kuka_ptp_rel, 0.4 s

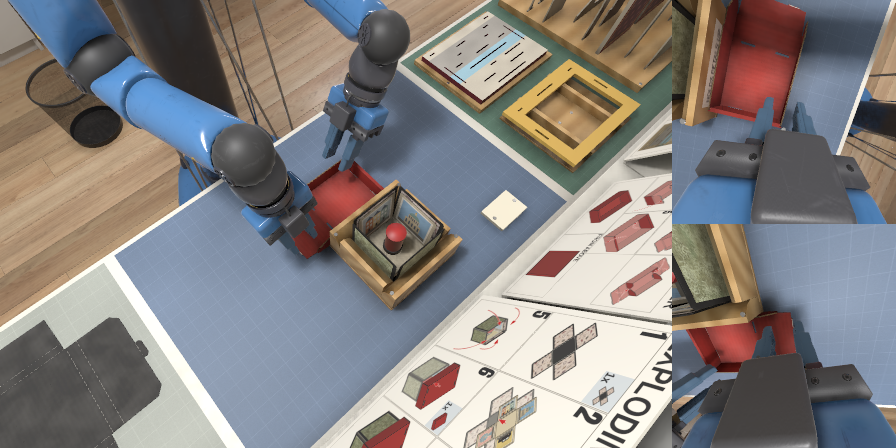R joints -9 4 100 6 -93 10, 494 -126 56, 17 14 -97, 1 -99 -14, 30. L joints -15 -2 104 25 -93 -67, 417 29 55, 3 -44 -90, -100 -8 1, 30. Torso joints 725. Base. Camera 759 -274 694, -34 29 -89, 67 75 -1

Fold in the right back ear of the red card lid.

R: PTP_REL {A1 -0.01, A2 5.17, A3 -6.82, A4 0.04, A5 1.68, A6 0.08}
L: PTP_REL {A1 0.39, A2 0.02, A3 -5.12, A4 1.71, A5 3.17, A6 -7.37}
